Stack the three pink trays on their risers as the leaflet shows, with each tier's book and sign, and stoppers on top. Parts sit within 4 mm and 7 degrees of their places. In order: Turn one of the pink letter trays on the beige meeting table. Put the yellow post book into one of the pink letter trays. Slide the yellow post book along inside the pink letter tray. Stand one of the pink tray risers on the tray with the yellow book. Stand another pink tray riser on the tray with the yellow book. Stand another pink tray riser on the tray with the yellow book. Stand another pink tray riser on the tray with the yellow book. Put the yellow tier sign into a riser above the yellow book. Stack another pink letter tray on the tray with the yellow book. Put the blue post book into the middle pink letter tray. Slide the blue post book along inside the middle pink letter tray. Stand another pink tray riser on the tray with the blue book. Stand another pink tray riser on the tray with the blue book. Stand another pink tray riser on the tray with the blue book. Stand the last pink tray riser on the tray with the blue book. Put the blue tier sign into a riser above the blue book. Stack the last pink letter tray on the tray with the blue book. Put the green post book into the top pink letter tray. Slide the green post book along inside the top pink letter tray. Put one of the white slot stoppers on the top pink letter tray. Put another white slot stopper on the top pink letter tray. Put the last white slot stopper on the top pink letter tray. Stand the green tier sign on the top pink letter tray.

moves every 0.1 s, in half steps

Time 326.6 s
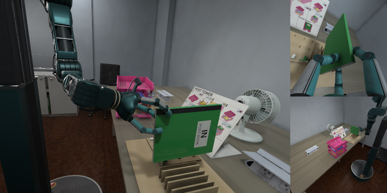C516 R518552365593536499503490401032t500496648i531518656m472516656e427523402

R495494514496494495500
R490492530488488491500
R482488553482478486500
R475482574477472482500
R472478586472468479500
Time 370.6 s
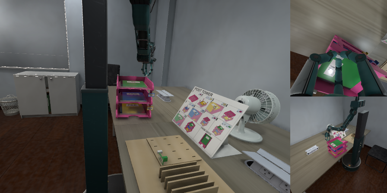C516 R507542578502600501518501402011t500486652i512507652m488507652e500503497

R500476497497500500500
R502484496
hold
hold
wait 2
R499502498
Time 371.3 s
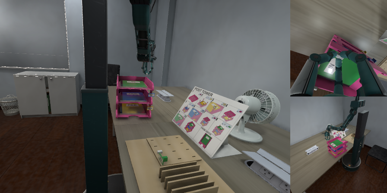C516 R508539578502600500518499402011t500486652i512507652m488507652e500502498

R500506500
R502510499
R502510499
R502512499
R500512500
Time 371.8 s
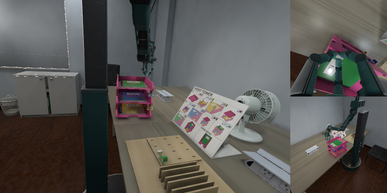C516 R508542578502600500518499402011t500486652i512507652m488507652e500502498

R500512500
R499510498
R499510498
R500510500
R501510502
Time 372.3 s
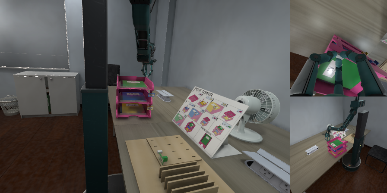C516 R508545578502600500518499402011t500486652i512507652m488507652e500503497

R500510500
R500508500
hold
R500500500
hold
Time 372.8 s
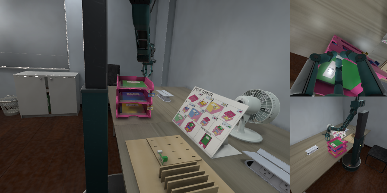C516 R508545578502600500518499402011t500486652i512507652m488507652e500503497

hold
hold
hold
hold
Rt500489500i507504500m493504500
Rt500490498i507504499m493504499
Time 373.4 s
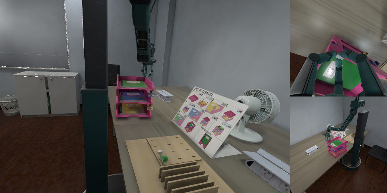C516 R508545578502600500518499402017t500481652i514508651m486508651e500503497

Rt500489498i507504499m493504499
Rt500495500i509505500m491505500
Rt500500501i504502501m496503501
Rt500502502m498501502
Ri499499501m501499501
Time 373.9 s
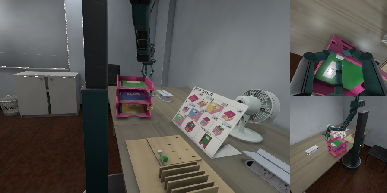C516 R508546578502600500518499402033t500475652i521512652m478513652e500503497

hold
Rt500501500
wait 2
R502476499
R505456494499500498500
R529454471497498490500
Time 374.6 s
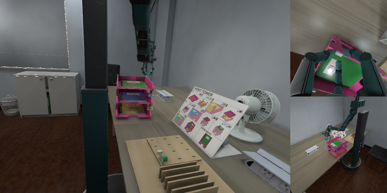C516 R509540577503600500518499402031t500476652i520512652m479512652e500502498

R551470442494494479500
R574486415489492471500
R586496401486490468500
R588504394482488466500
R587508393479486468500
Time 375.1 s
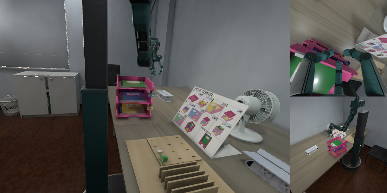C516 R529537554529595491524484404031t500476652i520512652m479512652e502509487

R583510391477486470500
R581512387474484472500
R576516384471482474500
R573518381469482475500
R566522378467482479500
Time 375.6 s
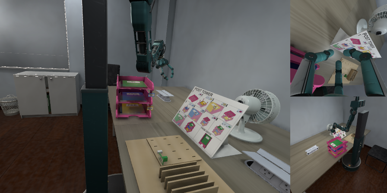C516 R549540524551583477531457415031t500476652i520512652m479512652e503516471

R561526377465480483500
R554530375464478489500
R548532374462478493500
R540534373463476497500
R533538373462476503500
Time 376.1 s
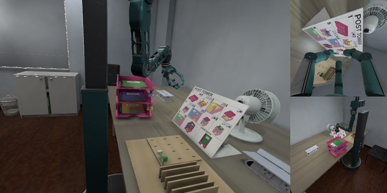C516 R562548492562570465543432440031t500476652i520512652m479512652e498520454

R523544370463474507500
R516548371464474512500
R506552371466474518500
R497556372468472524500
R487558375470472527500
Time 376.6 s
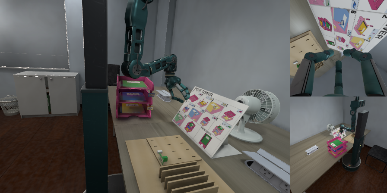C516 R564561459561568460564428474031t500476652i520512652m479512652e487520442

R478560377474472532500
R469562381479472536500
R460562383484472539500
R451562387489474543500
R442562391495474546500
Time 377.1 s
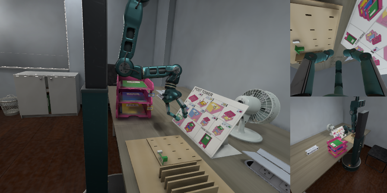C516 R553577429546581464588452502031t500476652i520512652m479512652e477519444

R432562396501474549500
R424560402511472552500
R419554411521472552500
R419550421528474551500
R428546437531476545500
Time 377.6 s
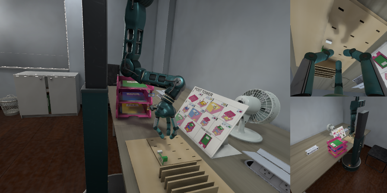C516 R532592407512598488597490521031t500476652i520512652m479512652e484520450

R444540455529480536500
R466538475518488521500
R487534490507494510500
R498522497
hold
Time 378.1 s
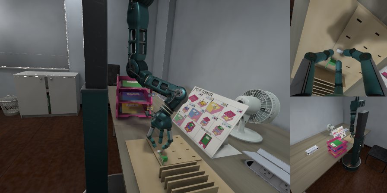C516 R525599403500600501596500529031t500476652i520512652m479512652e492520446

hold
hold
hold
R500514500500502500500
R500528500
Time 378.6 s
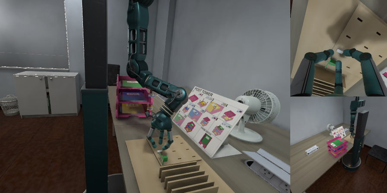C516 R525601403500600500596500528031t500476652i520512652m479512652e493520446

R501532502497502500500
R503528500
R502524499
R500522500
R500514500
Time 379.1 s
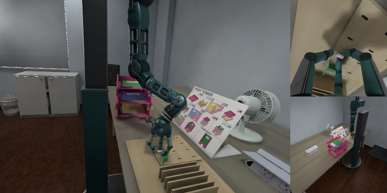C516 R526608403500600499596500527031t500476652i520512652m479512652e495520444

hold
R500500500
hold
Rt500510500i492496501m508496501
Ri489494498m511494498
Ri488493497m512493497
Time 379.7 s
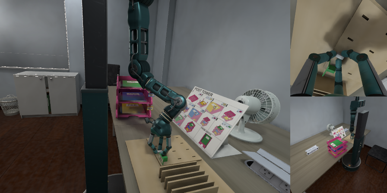C516 R526608403500600499596500527014t500485653i513508652m487508652e495520444

Ri487492494m513492494
Ri486492493m514492493
Rt500503499i486492492m514492492
hold
Rt500505498
hold
Rt500506497
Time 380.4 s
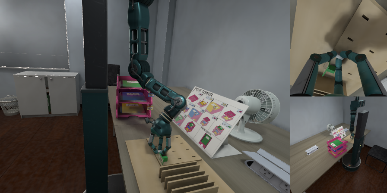C516 R526608403500600499596500527011t500486653i512507652m488507652e495520444

hold
hold
R500484500
R502468503500498500500
R514456525491480502500
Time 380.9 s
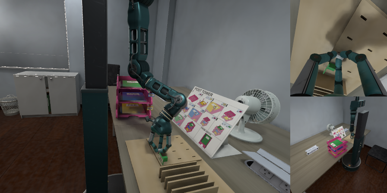C516 R526605403500600499596500528011t500486652i512507652m488507652e494520445

R527454550481458502500
R538458571475436504500
R546464583472424506500
R548462591474414509500
R546456595480406513500
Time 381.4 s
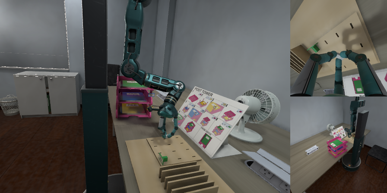C516 R535594420502598478567515572011t500486652i512507652m488507652e484520446

R542448596486400515500
R534442597490398517500
R523434598493398518500
R511428599496396518500
R497422597498396517500
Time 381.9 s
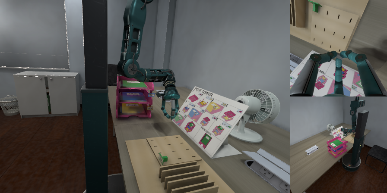C516 R543579445510596474485527595011t500486652i512507652m488507652e482519438

R483418598499396516500
R470418597500396513500
R459420595500398510500
R446424595499402508500
R438426594496406505500
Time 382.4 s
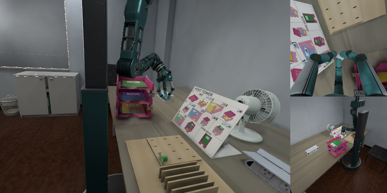C516 R535558469519597485415524546011t500486652i512507652m488507652e484518426

R428432591495408504500
R420436587494410505500
R412442583491410504500
R405446580488412504500
R397452576486414505500
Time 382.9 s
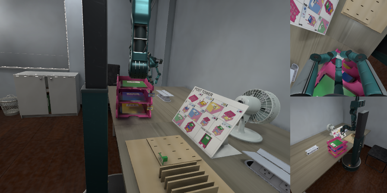C516 R515542491525597495407522470011t500486652i512507652m488507652e495519431

R392458573486414508500
R386464565483414510500
R383468557484414512500
R377476549485414516500
R373484540487414520500
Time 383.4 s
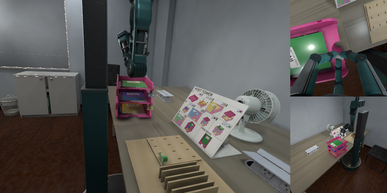C516 R486533507519598498452508413011t500486652i512507652m488507652e491520448

R374492529490418523500
R382500518494422525500
R400512510498434524500
R424522502500450520500
R454530499501470514500
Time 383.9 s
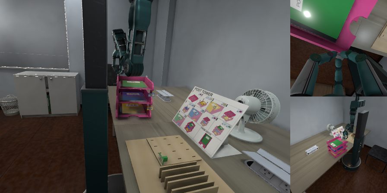C516 R459535511503600500511500401011t500486652i512507652m488507652e488520453

R480534500
R496528501
R500514500
R498504501
hold
